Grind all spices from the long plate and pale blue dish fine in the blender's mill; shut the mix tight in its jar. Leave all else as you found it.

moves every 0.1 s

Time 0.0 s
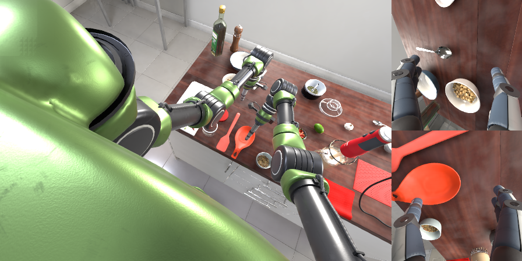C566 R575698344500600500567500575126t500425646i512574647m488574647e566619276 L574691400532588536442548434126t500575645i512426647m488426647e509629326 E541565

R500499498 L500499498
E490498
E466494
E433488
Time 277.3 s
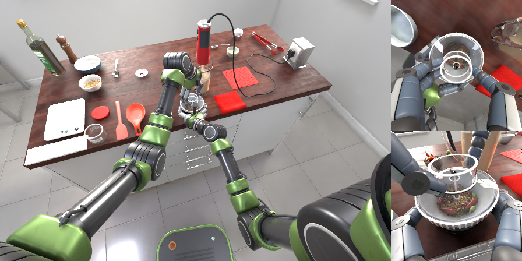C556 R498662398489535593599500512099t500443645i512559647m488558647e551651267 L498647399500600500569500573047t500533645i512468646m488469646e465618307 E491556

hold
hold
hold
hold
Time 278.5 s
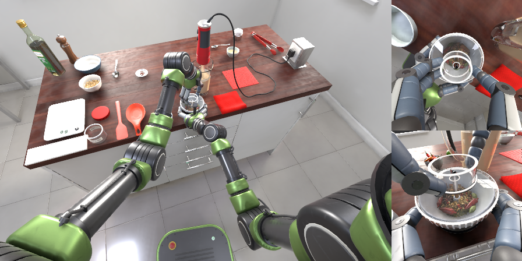C556 R498662398489535593599500512099t500443645i512559647m488558647e551651267 L498647399500600500569500573047t500533645i512468646m488469646e465618307 E491556

hold
hold
hold
hold
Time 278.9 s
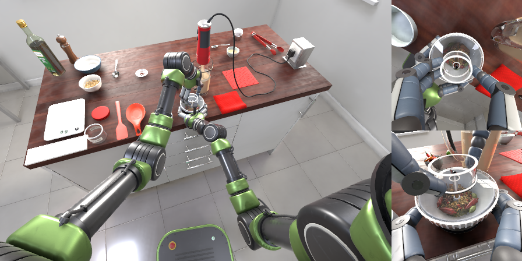C556 R498662398489535593599500512099t500443645i512559647m488558647e551651267 L498647399500600500569500573047t500533645i512468646m488469646e465618307 E491556

hold
hold
hold
hold
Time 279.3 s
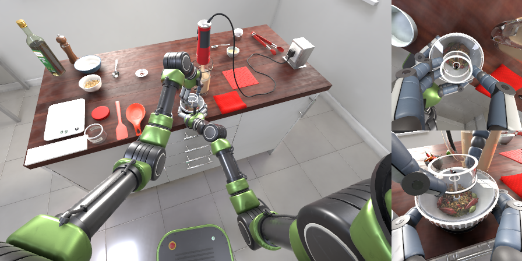C556 R498662398489535593599500512099t500443645i512559647m488558647e551651267 L498647399500600500569500573047t500533645i512468646m488469646e465618307 E491556

hold
hold
hold
hold
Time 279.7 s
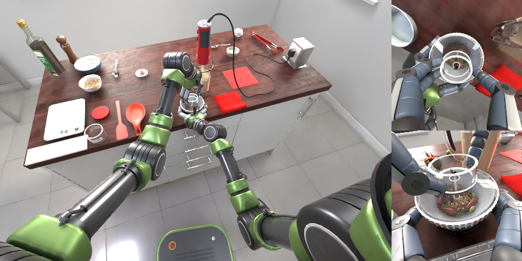C556 R498662398489535593599500512099t500443645i512559647m488558647e551651267 L498647399500600500569500573047t500533645i512468646m488469646e465618307 E491556

hold
hold
hold
hold
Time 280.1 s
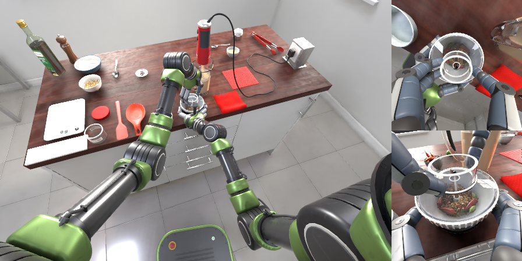C556 R498662398489535593599500512099t500443645i512559647m488558647e551651267 L498647399500600500569500573047t500533645i512468646m488469646e465618307 E491556

hold
L499499499500508500500
L499499499500516500500
L499499499500522500500
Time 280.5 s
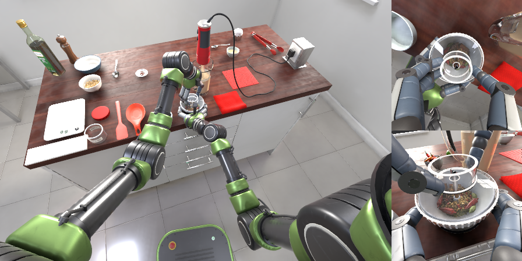C556 R498662398489535593599500511099t500443645i512559647m488558647e551651267 L498647399500600500573500568047t500533645i512468646m488469646e465618307 E491556

L499499499500524500500
L500499499500525499500
L500499499500525499500
L500499499500525500500
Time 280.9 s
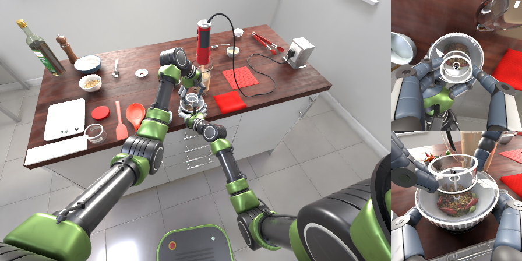C556 R498662398490535593599500511099t500443645i512559647m488558647e551651267 L499647399500600500590500543047t500533645i512468646m488469646e464615310 E491556

L499499499500525500500
L499499499500522500500
L499499499500519500500
L500499499500517500500t500475493i500522493m500520494
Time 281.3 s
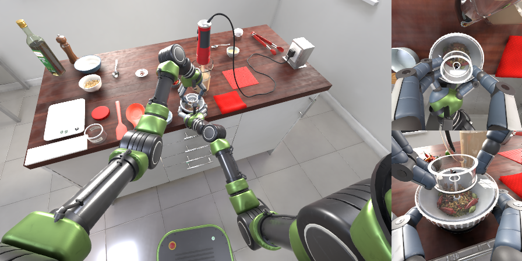C556 R498662398491535593600500510099t500443646i512559646m488558647e551651267 L498647399500600500597500523047t500533645i512468646m488470646e464612312 E491556

L500499499500516500500
L500499499500516500500
L499499499500515500500
R499499498 L499499499501513500500
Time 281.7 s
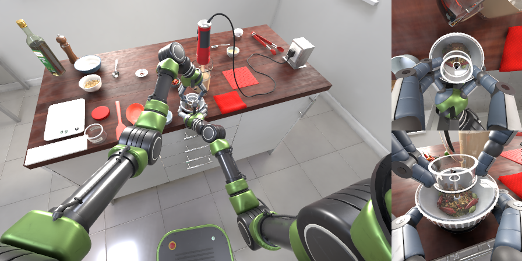C556 R498662398492535593600500509099t500443646i512559646m488559646e551651266 L499647399500600500600500510047t500533645i512468646m488470646e463609314 E491556

L499499499501511500500
L499499499500509500500
L500499499500509500500
L500499499500508500500
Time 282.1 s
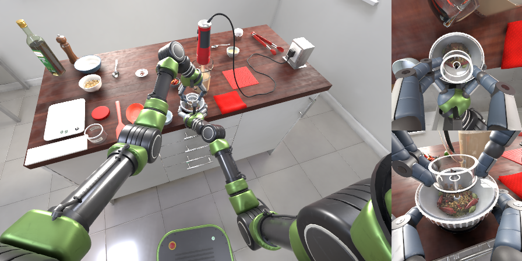C556 R498662398493535593600500508099t500443646i512559646m488559646e551651267 L499647399500600500600500503047t500533645i512468646m488471646e463608315 E491556

L500499499500508501500
L499499499500508501500
L500499499501509500500
L500499499501509500500
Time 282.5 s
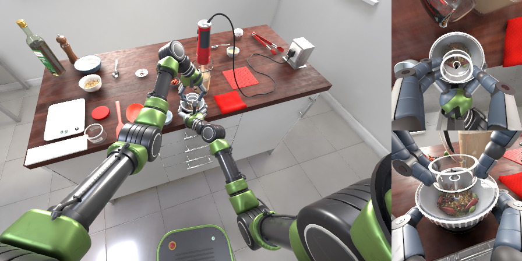C556 R498662398493535593600500508099t500443646i512559646m488559646e551651267 L499647399500600500600500499047t500533645i512467646m488471646e464607316 E491556

L500499499501509500500
L499499499500509500500
L500499499500509500500
L500499499500508500500
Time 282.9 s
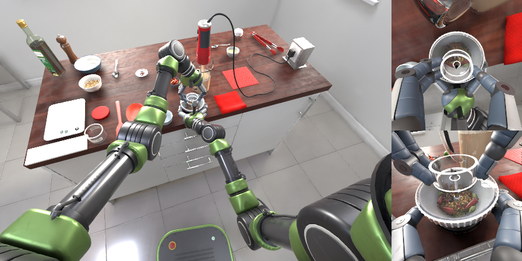C556 R498662398493535593600500508099t500443646i512559646m488559646e551651267 L499647399500600500600500494047t500533645i512467646m488471646e464606316 E491556

L500499500501508501500
L500499499501509501500
L500500499501509500500
L500500499500509500500
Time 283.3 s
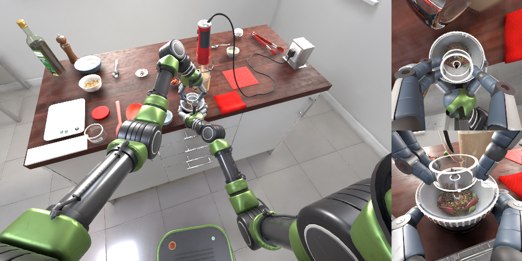C556 R498662398493535593600500508098t500443646i512559646m488559646e551651267 L499647399500600500600500490047t500533645i512467646m488471646e464605317 E491556

L499500499500509500500
L499499499500509500500
L500499499500509500500
L500499499500509500500i500524493m500517496
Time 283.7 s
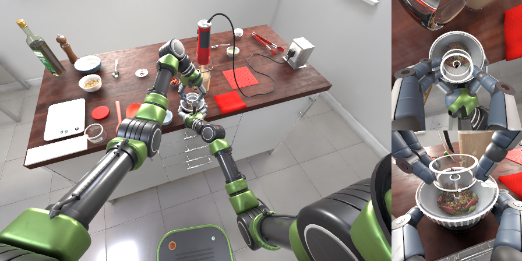C556 R498662398493535594600500507098t500443646i512559646m488559646e551651267 L499647399500600499599500485047t500533645i512467646m488472646e464604318 E491556

L500499499501509501500
L500499499501509500500
L500500499501510500500
L500500499500510500500
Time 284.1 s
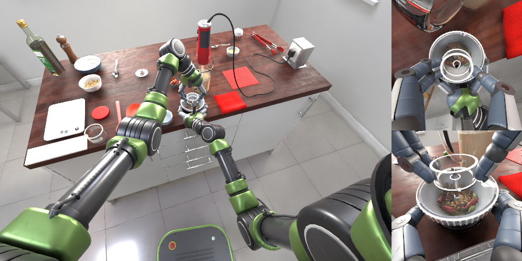C556 R498662398493535594600500507098t500444646i512560646m488559646e551651267 L499647399500600500598500480046t500533645i512467646m488472646e464602318 E491556

L500500499500510500500
L500499499500509500500
L500499499501509500500
L500499499501509500500
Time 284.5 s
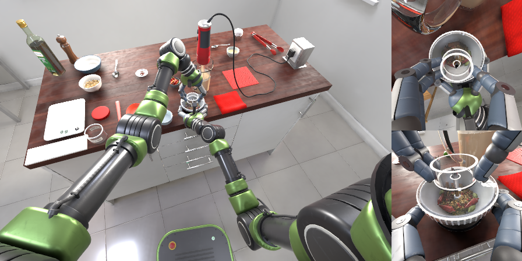C556 R499662398493535594600500507098t500444646i512560646m488559646e551651267 L499647399500600500597500476047t500533645i512467646m488472646e464601319 E491556

L500499498501509500500
hold
hold
hold
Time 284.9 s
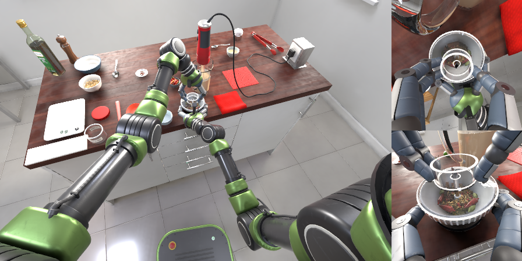C556 R498662398493535594600500507098t500444646i512560646m488559646e551651266 L499647399500600500596500473047t500533645i512467646m488472646e464600319 E491556

L500499498500506501500
hold
hold
hold
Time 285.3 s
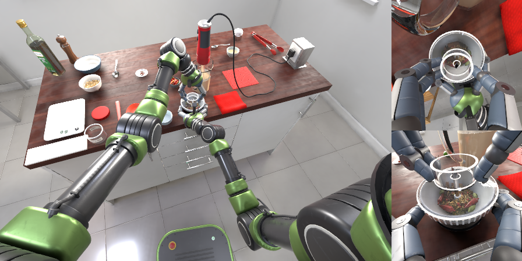C556 R498662398493535594600500507098t500444646i512560646m488559646e551651266 L499647399500600500596500473047t500533645i512467646m488472646e464600319 E491556

hold
hold
R500499499500500500500
hold
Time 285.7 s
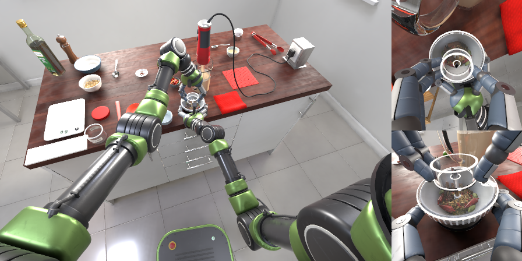C556 R499662398495535594600500505098t500444646i512560646m488559646e551651266 L499647399500600500596500473046t500533645i512467646m488472646e464600319 E491556

hold
L499499498
Rt500527499i500475501 Li500523494m500515496
Rt500513501i500488502m500490501 Lt500488498i500511498m500507499
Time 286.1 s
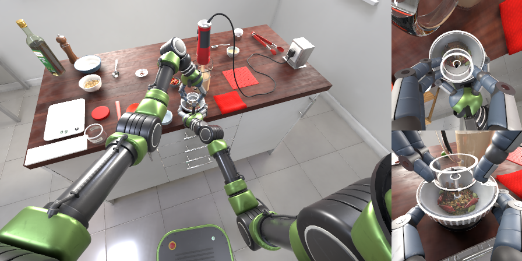C556 R499662398497535594600500504098t500444646i512560646m488559646e551651266 L499647399500600500596500472047t500533645i512467646m488472646e464600319 E491556

Rt500499500i500500501m500500501 Lt500501500i500500501m500500501
Rt500498500i500502500m500502500 Lt500502500i500498500m500498500
Rt500497500i500503500m500503500 Lt500503500i500497500m500497500
Rt500497500i500503500m500503500 Lt500503500i500497500m500496500
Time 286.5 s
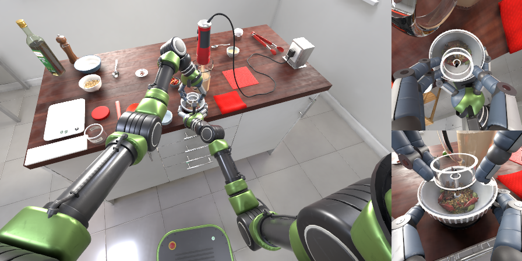C556 R499662398494535594600500506105t500441646i512563646m488562646e551651266 L498647399500600500595500469052t500536646i512464646m488469646e464599320 E491556

Rt500490500i500508500m500508500 Lt500508500i500492500m500488500
Rt500489500m500508500 Lt500514500i500485500m500482500
Li500489500
Li500493500m500490500
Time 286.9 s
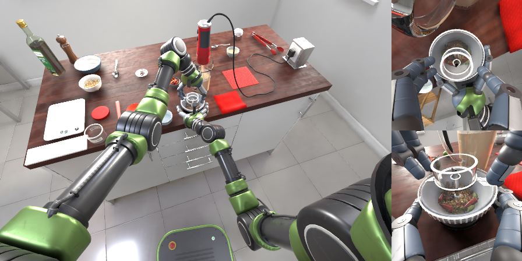C556 R499662398493535594600500507124t500430646i512570646m488570646e551651266 L498647399499600500595500469079t500549646i512452646m488453647e464599320 E491556

hold
hold
Li500499500
hold
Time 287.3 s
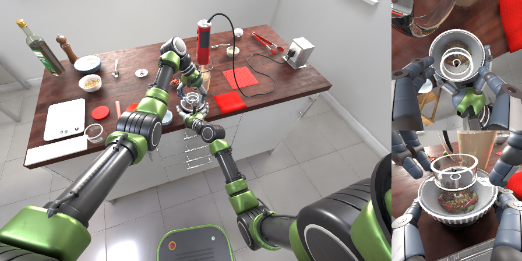C556 R499662398493535594600500507124t500429646i512571646m488570646e551651266 L498647399499600500595500468082t500550646i512451647m488451647e464599320 E491556

hold
L499497499
L499493499
L499483498
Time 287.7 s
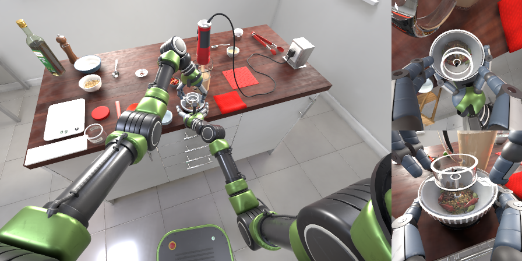C556 R499662398493535594600500507124t500429646i512571646m488570646e551651266 L498646399499600500595500468082t500550646i512451647m488451647e464598320 E491556

L500471498
R499499498500499500500 L498463496503501498500
R499500497500496500500 L495461492507501496500
R499500497500495500500 L490465485512502494500
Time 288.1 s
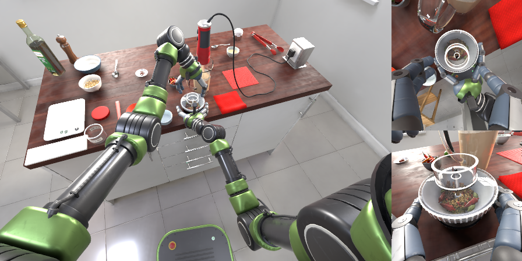C556 R498662397491535593600500509124t500429646i512571646m488570646e551651266 L498635398502600504595500468082t500550646i512451646m488451647e464600319 E491556

L486470480516503493500
R499498496 L483475476519504491500
R500496494 L482478474521504490500
R500492487 L481479474522505490500
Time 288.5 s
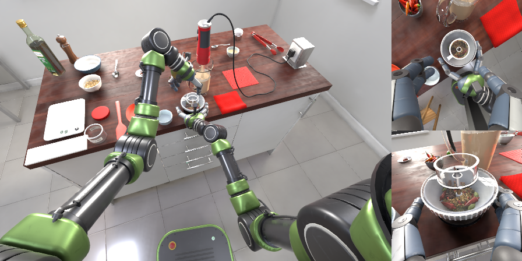C556 R498662396489535593599500512124t500429646i512571646m488570646e552651266 L493627392512596525593498464082t500550646i512451646m488451647e459615311 E491556

R501488480 L481479474522504490500
R502482472 L482480474522505490500
R504476465 L483482475522504490500
R508469466502501500500 L485484477523504490500
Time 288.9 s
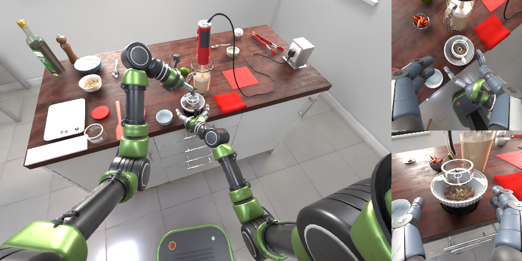C556 R499656388489535593599500512124t500429646i512571646m488570646e554652260 L488621385524585548591497458082t500550646i512451646m488451647e453627300 E491556

R515462474504501500500 L486487480523504489500
R524454488506502500500 L488489483523505489500
R532448500508503500500 L490492486522505489500
R534445510510504500500 L491494488522504490500
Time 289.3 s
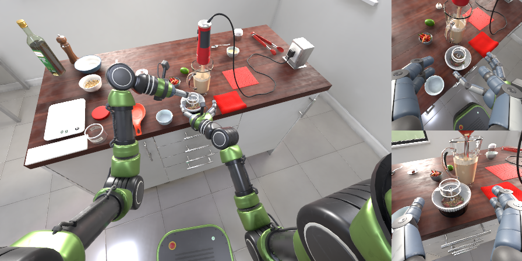C556 R500652383491530595600499510124t500429646i512571646m488570646e550660254 L479625380535569564589498454082t500550646i512451646m488451647e442645288 E491556

R533445516511504500500 L492496489523504490500
R527448524511504500500 L493497490523504490500
R518452531511504500500 L494499490523504489500
R506457540512505500500 L494500492523504489500
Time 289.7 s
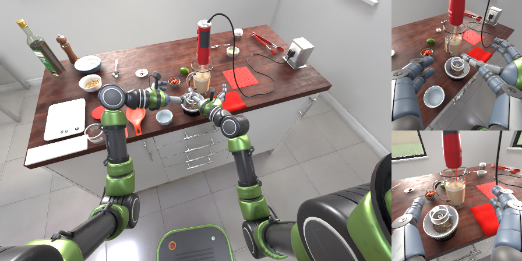C556 R509633392495517598600499505124t500429646i512571646m488570646e548660260 L476624377546543578586501449082t500550646i512451646m488451647e439651276 E491556

R494463548512505500500 L495501493523504489500
R485467555512505500500 L494501493523504490500
R480470558512505500500 L495501493523504490500
R483476548509504500500 L495500494519503492500
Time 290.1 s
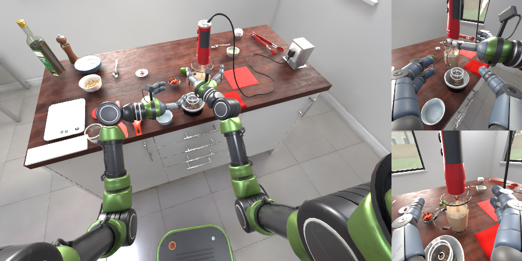C556 R511614411501504600600498499124t500429646i512571646m488570646e550649277 L481616376553517583584504446082t500550646i512451646m488451647e444648265 E491556

R489485529506502500500 L498499496512502494500
L499499497
hold
hold
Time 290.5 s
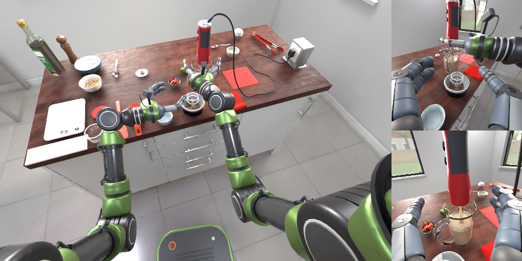C556 R509611415502500600600498498124t500429646i512571646m488570646e548647284 L480615375554509583583505445082t500550646i512451646m488451647e444649261 E491556

hold
hold
hold
L501500500
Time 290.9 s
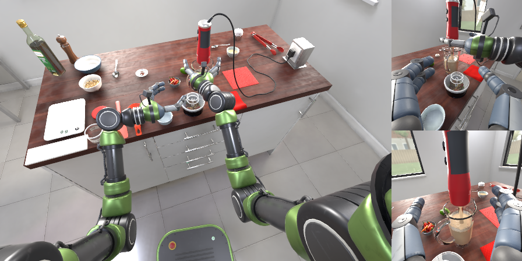C556 R509611416502500600600499498124t500429646i512571646m488570646e548647284 L480615375554509583583505445082t500550646i512451646m488451647e444649261 E491556

hold
L502499499
hold
L501499499
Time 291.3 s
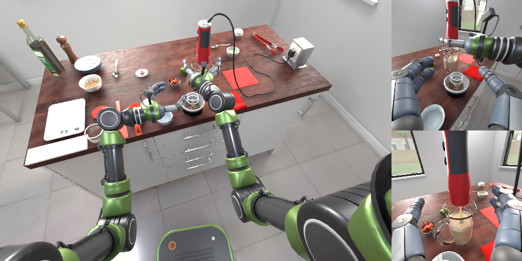C556 R509611416502500600600499498124t500429646i512571646m488570646e548647284 L481615375554509583583505445082t500550646i512451646m488451647e444649262 E491556

hold
hold
hold
hold
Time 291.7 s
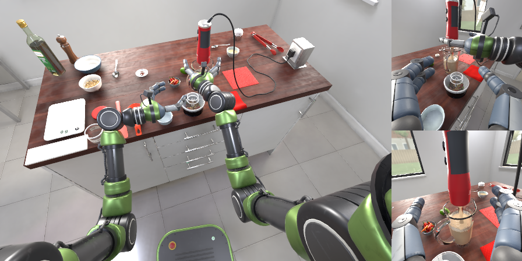C556 R509611416502500600600499498124t500429646i512571646m488570646e548647284 L481616375554509583583505445082t500550646i512451646m488451647e444649262 E491556

hold
hold
hold
hold
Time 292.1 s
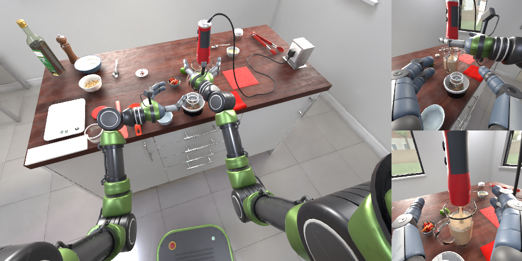C556 R509611416502500600600499498124t500429646i512571646m488570646e548647284 L481616375554509583583505445082t500550646i512451646m488451647e444649262 E491556

hold
hold
hold
hold
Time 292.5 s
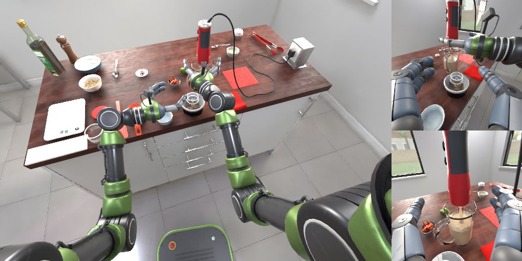C556 R509611416502500600600499498124t500429646i512571646m488570646e548647284 L481616375554509583583505445082t500550646i512451646m488451647e444649262 E491556

hold
hold
hold
hold
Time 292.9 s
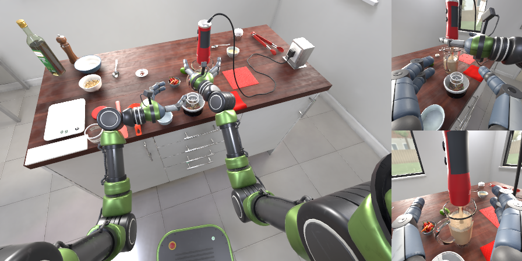C556 R509611416502500600600499498124t500429646i512571646m488570646e548647284 L481616375554509583583505445082t500550646i512451646m488451647e444649262 E491556

hold
hold
hold
hold
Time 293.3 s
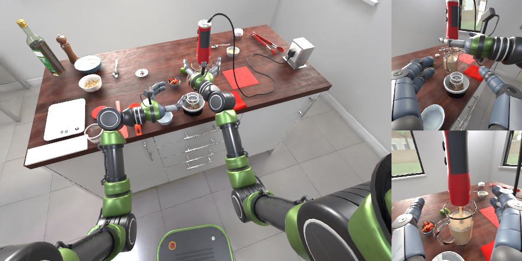C556 R509611416502500600600499498124t500429646i512571646m488570646e548647284 L481616375554509583583505445082t500550646i512451646m488451647e444649262 E491556

hold
hold
hold
hold
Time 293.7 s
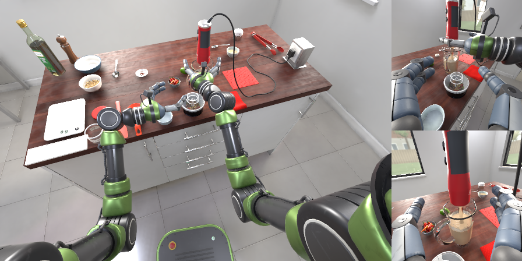C556 R509611416502500600600499498124t500429646i512571646m488570646e548647284 L481616375554509583583505445082t500550646i512451646m488451647e444649262 E491556

hold
hold
hold
hold
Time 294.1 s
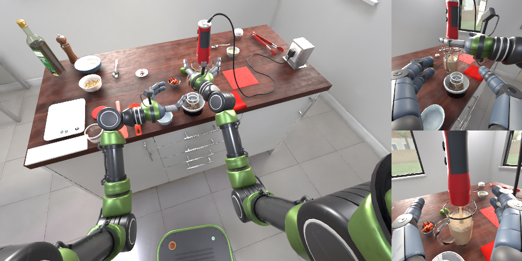C556 R509611416502500600600499498124t500429646i512571646m488570646e548647284 L481616375554509583583505445082t500550646i512451646m488451647e444649262 E491556

hold
hold
hold
hold
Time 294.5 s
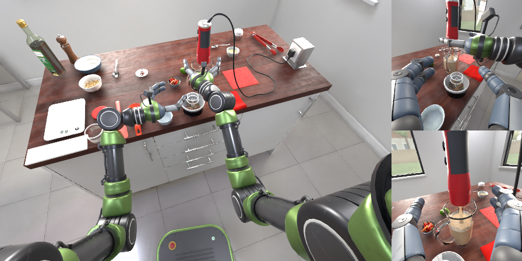C556 R509611416502500600600499498124t500429646i512571646m488570646e548647284 L481616375554509583583505445082t500550646i512451646m488451647e444649262 E491556

hold
hold
hold
hold
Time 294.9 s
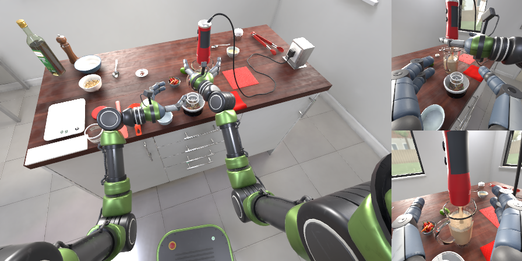C556 R509611416502500600600499498124t500429646i512571646m488570646e548647284 L481616375554509583583505445082t500550646i512451646m488451647e444649262 E491556

hold
hold
hold
hold
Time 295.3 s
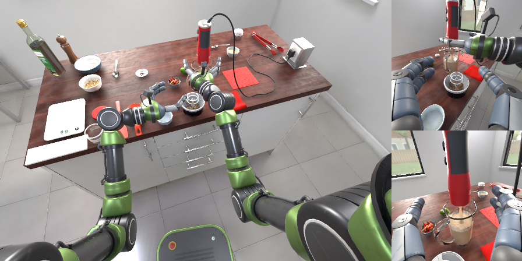C556 R509611416502500600600499498124t500429646i512571646m488570646e548647284 L481616375554509583583505445082t500550646i512451646m488451647e444649262 E491556

hold
hold
hold
hold
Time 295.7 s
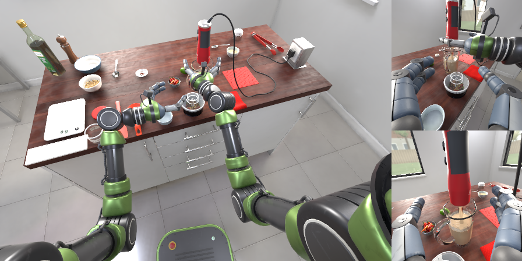C556 R509611416502500600600499498124t500429646i512571646m488570646e548647284 L481616375554509583583505445082t500550646i512451646m488451647e444649262 E491556

R503499512500503501500t500504499i500494500m500494500
R505498525500504501500
R505498535501504501500t500504499i500494500m500495500
R504499537t500505500i500494500m500495500
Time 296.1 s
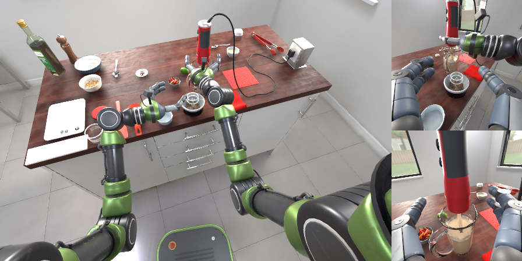C556 R510611424505500600600499495113t500434645i512564646m488564646e546645289 L481616375554509583583505445082t500550646i512451646m488451647e444649262 E491556

R503499532t500506500i500494500m500495500
R503499524t500506500i500494500m500495500
R502498513t500506500i500494500m500495500
Rt500506500i500494500m500495500
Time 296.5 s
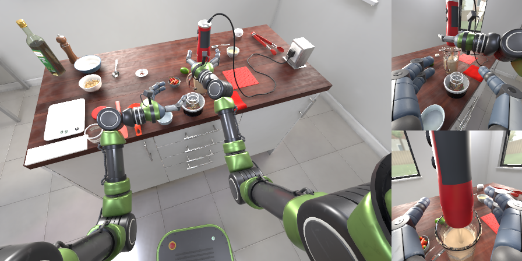C556 R511611431506500600600500494100t500441645i512557646m488558646e546642295 L481616375554509583583505445082t500550646i512451646m488451647e444649261 E491556

R500499501t500506500i500494500m500494500
Rt500506500i500494500m500494500
Rt500506500i500494500m500494500
Rt500506500i500494500m500494500
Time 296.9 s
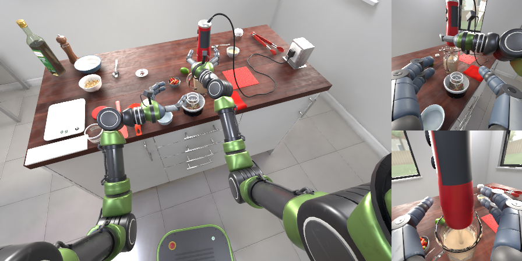C556 R511611432506500600600500494086t500448645i512550646m488552646e545641296 L481616375554509583583505445082t500550646i512451646m488451647e444649262 E491556

Rt500506500i500494500m500494500
Rt500506500i500494500m500494500
Rt500506500i500494500m500494500
Rt500506500i500494500m500494500
